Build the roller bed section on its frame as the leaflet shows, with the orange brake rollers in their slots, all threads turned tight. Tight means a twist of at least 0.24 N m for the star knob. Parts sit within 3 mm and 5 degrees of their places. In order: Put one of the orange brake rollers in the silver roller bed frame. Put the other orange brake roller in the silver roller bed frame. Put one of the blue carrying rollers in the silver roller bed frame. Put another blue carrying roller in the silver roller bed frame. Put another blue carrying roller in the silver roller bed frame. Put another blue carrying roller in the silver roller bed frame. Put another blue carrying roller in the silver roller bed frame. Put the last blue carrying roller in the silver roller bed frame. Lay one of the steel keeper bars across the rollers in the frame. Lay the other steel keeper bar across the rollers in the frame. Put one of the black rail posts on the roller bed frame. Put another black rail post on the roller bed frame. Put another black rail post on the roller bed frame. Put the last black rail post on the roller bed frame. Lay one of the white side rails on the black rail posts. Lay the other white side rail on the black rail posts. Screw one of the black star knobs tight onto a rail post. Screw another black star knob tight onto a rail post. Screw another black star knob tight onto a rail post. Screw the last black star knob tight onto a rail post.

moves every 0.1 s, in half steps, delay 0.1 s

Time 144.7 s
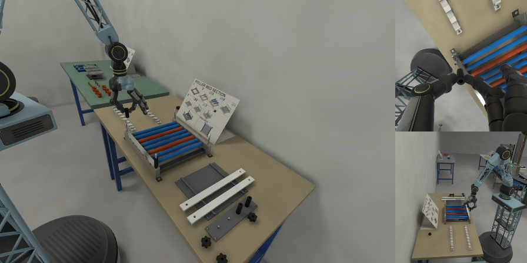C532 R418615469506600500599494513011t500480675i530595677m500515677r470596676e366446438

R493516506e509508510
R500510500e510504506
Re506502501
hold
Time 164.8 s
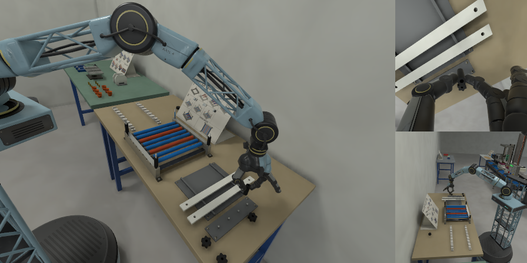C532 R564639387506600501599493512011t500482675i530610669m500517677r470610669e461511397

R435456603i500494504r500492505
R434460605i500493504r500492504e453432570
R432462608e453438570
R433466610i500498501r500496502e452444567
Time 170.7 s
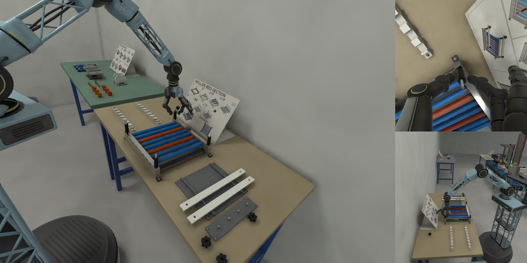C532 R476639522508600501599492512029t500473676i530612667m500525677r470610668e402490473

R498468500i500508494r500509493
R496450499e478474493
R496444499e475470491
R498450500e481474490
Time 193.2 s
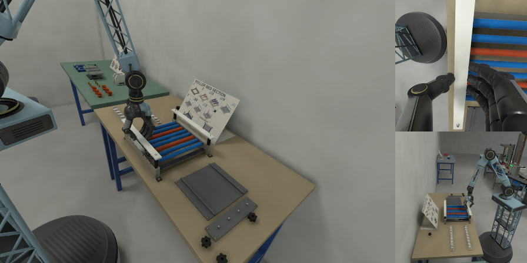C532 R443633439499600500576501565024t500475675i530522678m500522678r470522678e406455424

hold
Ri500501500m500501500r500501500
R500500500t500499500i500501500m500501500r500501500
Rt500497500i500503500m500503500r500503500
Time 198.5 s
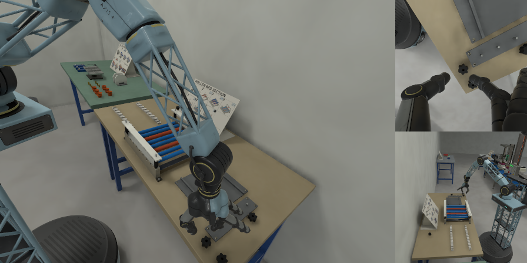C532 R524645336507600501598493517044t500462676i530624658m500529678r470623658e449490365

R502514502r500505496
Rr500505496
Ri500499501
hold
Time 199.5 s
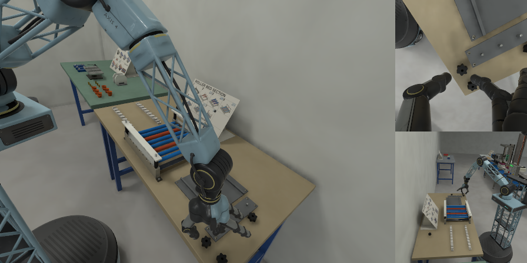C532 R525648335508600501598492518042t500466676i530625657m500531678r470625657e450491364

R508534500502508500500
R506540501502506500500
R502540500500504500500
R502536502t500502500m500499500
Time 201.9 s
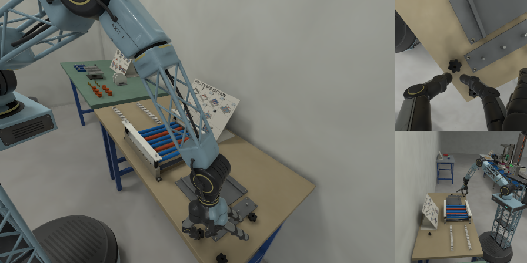C532 R524651339508600501599492513014t500469676i530624657m500506677r470624657e451492366

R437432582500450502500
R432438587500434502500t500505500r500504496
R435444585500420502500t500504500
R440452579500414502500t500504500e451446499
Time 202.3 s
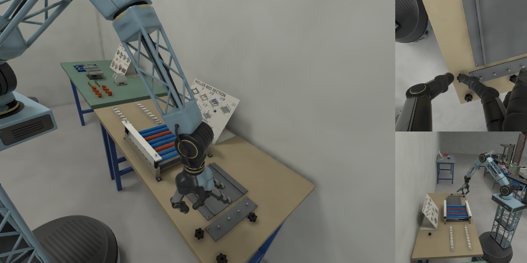C532 R511638355508600503589492544011t500472676i530624657m500506678r470620661e439475370

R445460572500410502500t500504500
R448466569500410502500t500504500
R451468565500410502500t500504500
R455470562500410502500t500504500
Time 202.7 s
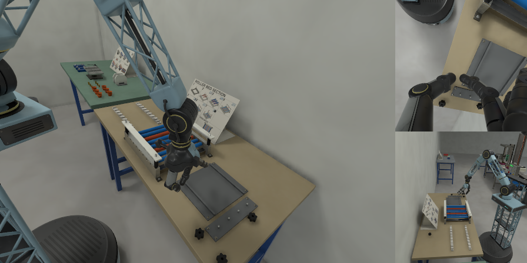C532 R499629371504600507545492589006t500477676i530624657m500506678r470619662e429465369

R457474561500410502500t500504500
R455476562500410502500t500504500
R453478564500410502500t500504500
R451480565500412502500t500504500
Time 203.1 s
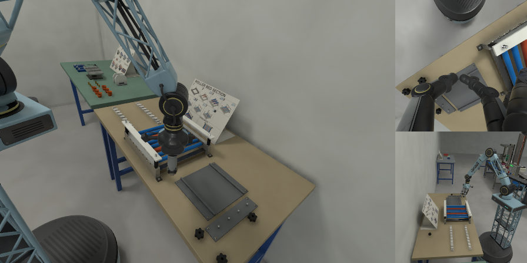C532 R489623383499600507482493598002t500481676i530624657m500506678r470619662e423460367

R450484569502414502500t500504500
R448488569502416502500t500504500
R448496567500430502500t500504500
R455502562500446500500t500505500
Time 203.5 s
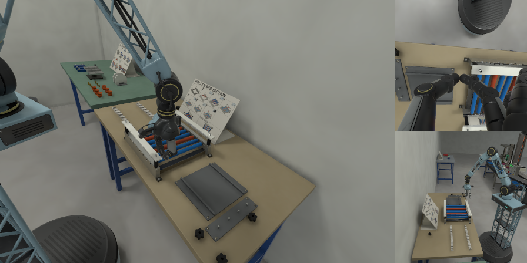C532 R478619397494600506427492568000t500485676i530624657m500506678r470619662e419457367

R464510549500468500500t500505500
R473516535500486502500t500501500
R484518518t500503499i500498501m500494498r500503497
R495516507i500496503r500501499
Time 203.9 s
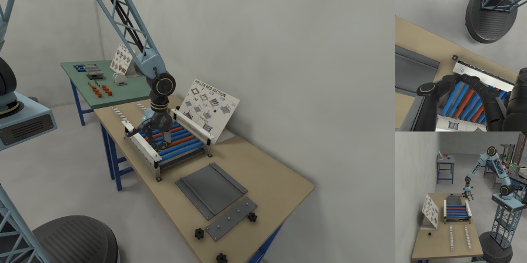C532 R470621407493600504412492546000t500488676i530624657m500508678r470619662e419457371

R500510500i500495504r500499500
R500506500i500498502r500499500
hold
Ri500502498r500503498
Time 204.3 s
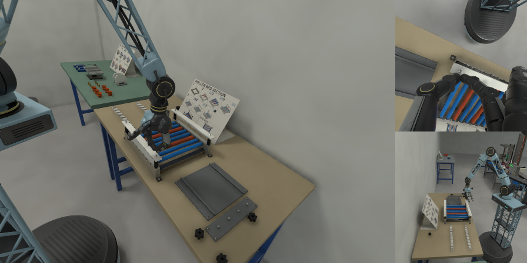C532 R470624408492600504412491546000t500487676i530615665m500507678r470614666e421458371

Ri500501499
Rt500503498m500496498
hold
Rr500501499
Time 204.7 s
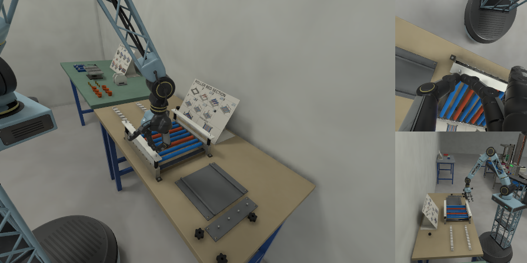C532 R470624408492600504412491546000t500487676i530614666m500507678r470616664e421458371

R500498500t500502499i500504497
R502488498t500498499i500505496m500501499r500502498
R505474495t500488500i500508493m500514500r500505496
R515470476502504498500t500481500i500509492m500524501
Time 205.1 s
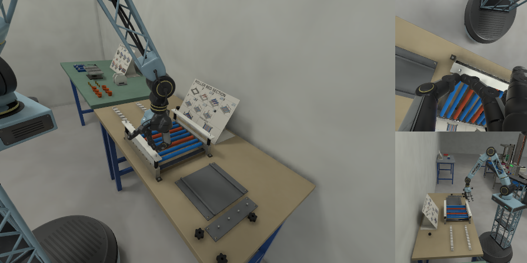C532 R470622408492600504412492546000t500486676i530616665m500508678r470614666e421457371

R527474455503508497500t500480501i500509492m500523501
R543488429505516497500t500486500i500507494r500505496
R554502414507524496500t500493500i500503497r500505496
R559516407509530494500t500498500i500504496m500501500r500505496
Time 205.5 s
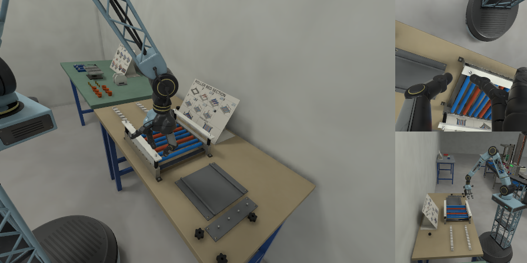C532 R478618395495600508417492555042t500466676i530622660m500532678r470620661e418457362

R558520405510532491500r500504496
R558524405510534490500i500503497
R559528407510534490500
R561532406508534490500
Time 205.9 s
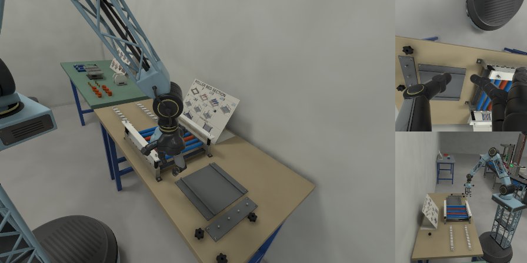C532 R491623376504599515432491573042t500466676i530619662m500531678r470624657e420463348

R562536402506534490500i500503497
R562540402506530488500i500503497
R562544404504524489500i500506495
R561548408502518491500i500507494
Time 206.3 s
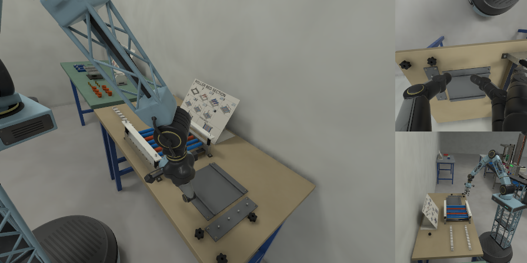C532 R505631356514597518449492585042t500466676i530618663m500531678r470624657e424473335

R559550417503514495500
R550548431501510496500
R542544449
R528540471
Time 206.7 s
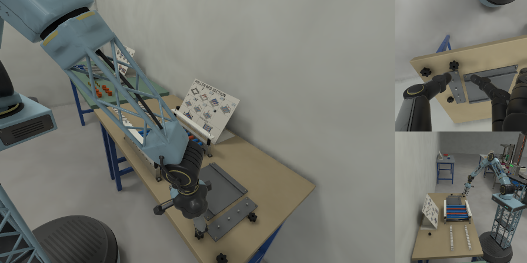C532 R515640342517597518455491589042t500466676i530624657m500531678r470624657e428483326

R520536487
R511528495
R505520503
R501510504
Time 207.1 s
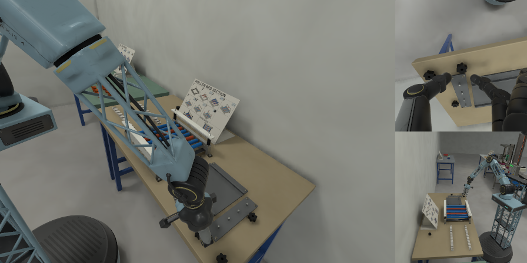C532 R519647339518597518455492589042t500466676i530625657m500531678r470624657e433490324

hold
hold
hold
R500500500
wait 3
R498498500500510500500
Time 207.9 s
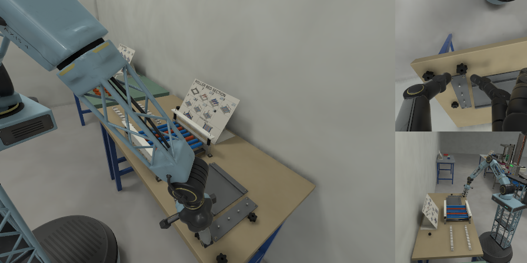C532 R519648340518597518455492589042t500466676i530625657m500531678r470624657e433491324

R498496502498524502500
R501494504499540504500
R501494506499554506500
R501494504498568509500e530474596
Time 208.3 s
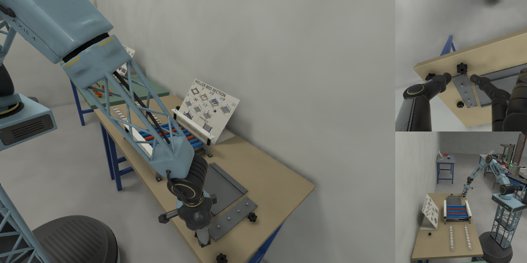C532 R519647340519597514470492595042t500466676i530625657m500531678r470624657e435488329

R501494504498578511500
R501494506500584510500
R501494504502586510500
R501494504502586510500
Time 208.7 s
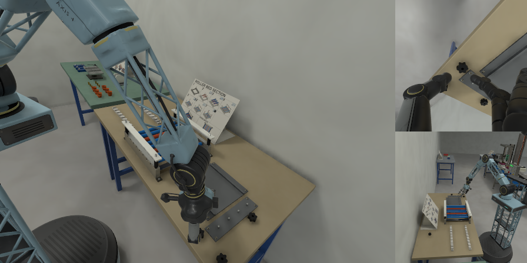C532 R519646340517598504532491594042t500466676i530625657m500531678r470624657e442484353

R501496506504586509500
R503496505506584509500
R501498504506584509500e523514575
R501498506508582506500
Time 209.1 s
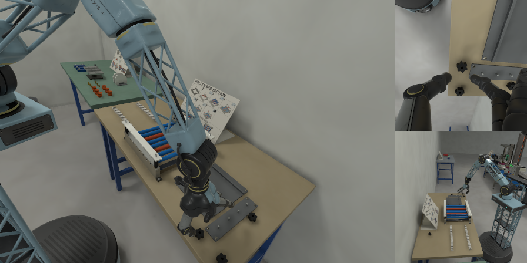C532 R519646341512599499577491564042t500466676i530625657m500531678r470624657e445484365

R504498509507576503500
R503498503507564503500
R501500504504552501500
R501504504504540501500
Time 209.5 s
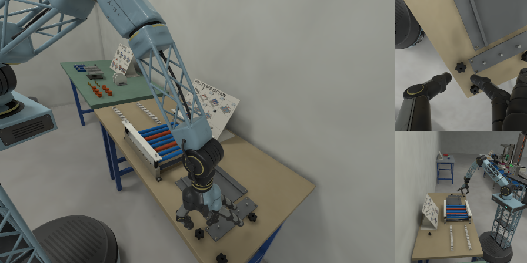C532 R520645342508600499599492513042t500466676i530625657m500531678r470624657e448487375

R501506504502528502500
R502508500502516500500
R502512502
R500508500500502500500
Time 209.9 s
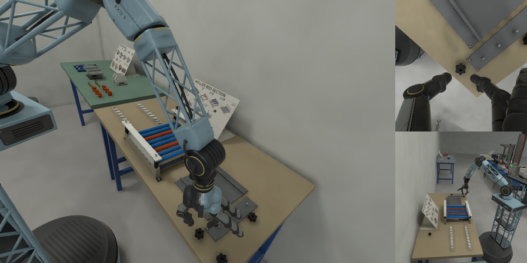C532 R520646343507600500599493491042t500466676i530625657m500531678r470624657e450489379

hold
hold
hold
hold
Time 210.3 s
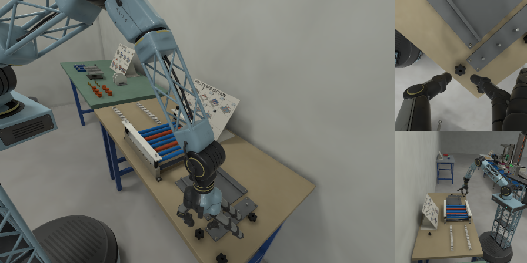C532 R520647343507600500599493490042t500466676i530625657m500531678r470624657e450489379

hold
R498512498
R500524498
R500536498
R502540498500498498500
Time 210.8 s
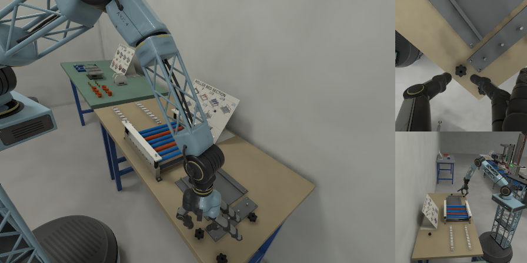C532 R520651342507600500599493490042t500466676i530625657m500531678r470624657e451491378

R502540498
R502536500t500502500m500497500e516528498
R502526502t500505500m500494500
R500518502t500505500
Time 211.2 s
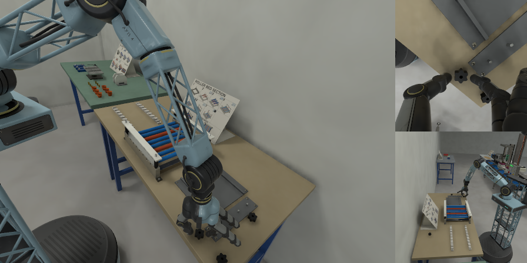C532 R521659342508600500599492491040t500467676i530625657m500530678r470624657e454497376

Rt500505500m500494500
Rt500505500m500494500
Rt500505500m500494500
Rt500501500m500498500
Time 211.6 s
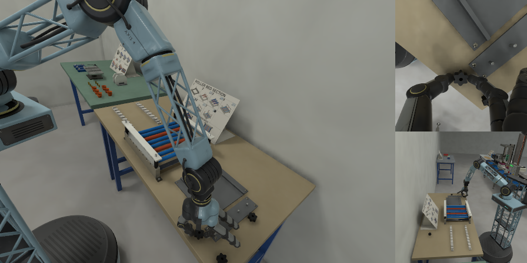C532 R520660342508600500599492491028t500472676i530625657m500523679r470624657e455498376

Rt500509497i500498502m500486495r500497503
Rt500517494i500495505m500473488r500493506
Rt500524490i500491508m500464482r500493506
Ri500491507r500492506
Rt500524490i500492506r500492506
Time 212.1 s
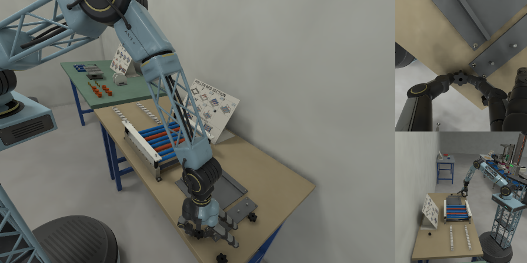C532 R521660342508600500599492491024t500474676i530620661m500521678r470619662e455498376

R500500500i500492506m500465483r500492506
R500498500t500523491i500492505r500492505
R500484500i500492505r500492505
R497464505r500492505
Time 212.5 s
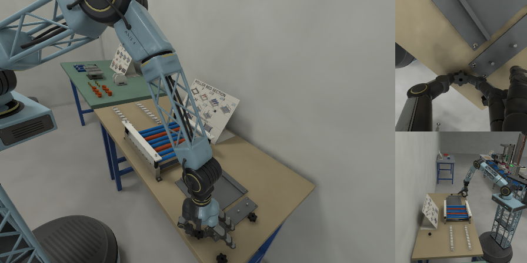C532 R521660342508600500599492491024t500474675i530610669m500521678r470610668e455498376

R485444522500496500500i500494503r500492505
R468432540500490502500i500494503r500492504
R453426562500474500500
R441426575500454500500i500494503
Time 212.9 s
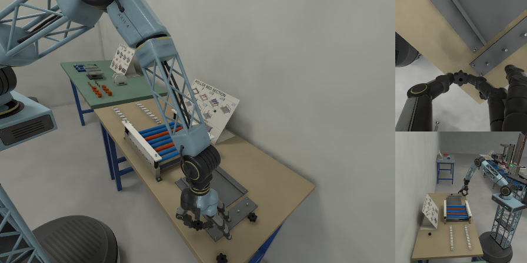C532 R516648348508600500600492496024t500474675i530601673m500521678r470599675e447485380

R437432582500432502500r500496501
R438440580500418502500
R445450574500410502500i500497501r500498501
R449458565500408502500
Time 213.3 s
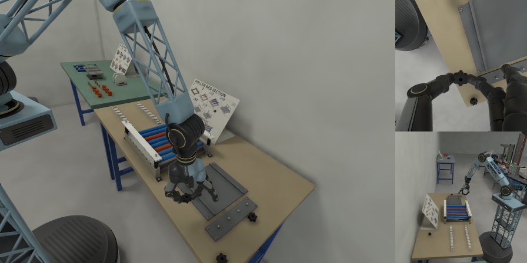C532 R504635364508600504589491544024t500474675i530597676m500521678r470594676e434469379

R454464560500406502500
R458470557500406502500
R461472554500408502500
R461474552500408502500
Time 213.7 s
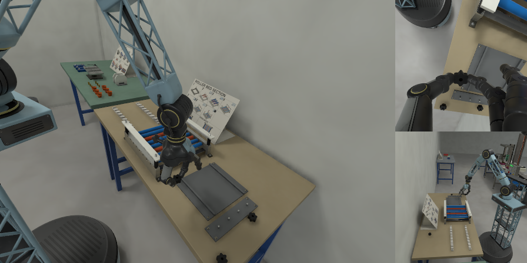C532 R495628375505600507549492587024t500474675i530595676m500521678r470595676e428463376

R461476552500408502500e475480489
R461478552500408502500
R460478556500410502500
R458480557500410500500
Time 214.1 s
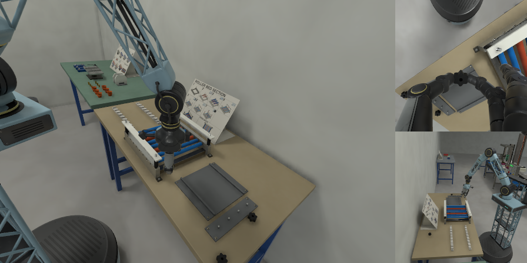C532 R487623386499600508484492598024t500474675i530595676m500521678r470595676e422459374

R457484561500412500500
R455488564500416502500
R457496561500428502500
R459504553502444502500
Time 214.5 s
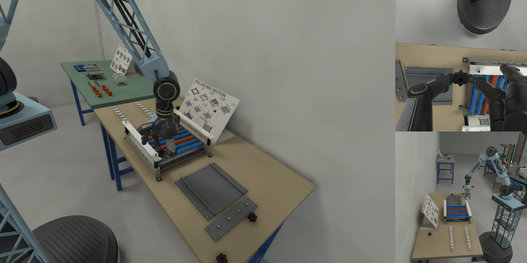C532 R476619400494600505424492564024t500474675i530595676m500521678r470595676e418455374

R467512544502466500500
R475516533500484500500
R486518520
R495516507
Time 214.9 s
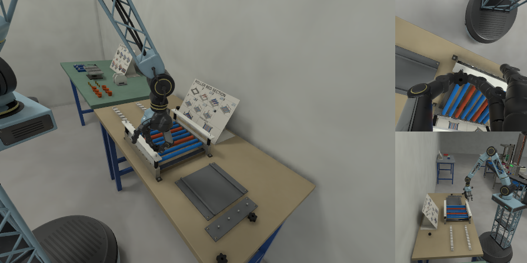C532 R470621407493600504412492546024t500474675i530595676m500521678r470595676e418455376

R500510500
hold
R500500500
hold
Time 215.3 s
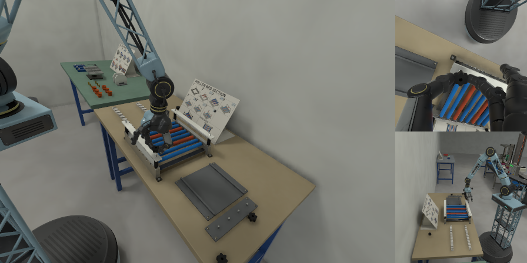C532 R470624408493600504412492546024t500474675i530595676m500521678r470595676e420457377

hold
hold
R500506500
R500514500
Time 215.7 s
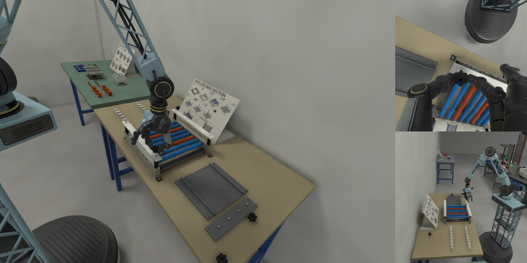C532 R470624408493600504412492546024t500474675i530595676m500521678r470595676e420457377

R500520500498500500500
R500518500
R500514500
R500510498
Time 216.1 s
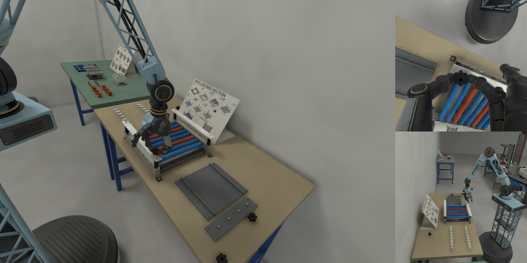C532 R470627408493600503412492546024t500474675i530595676m500521678r470595676e423459378

R500506500
hold
hold
R500500500500524500500
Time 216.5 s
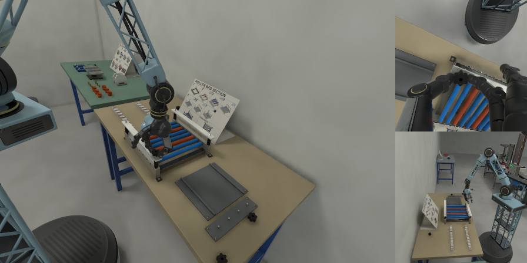C532 R470629408493600503412492546024t500474675i530595676m500522678r470595676e424459378

R500500500500550500500
R500500500500576500500
R500500500500594500500
R500500500500606500500
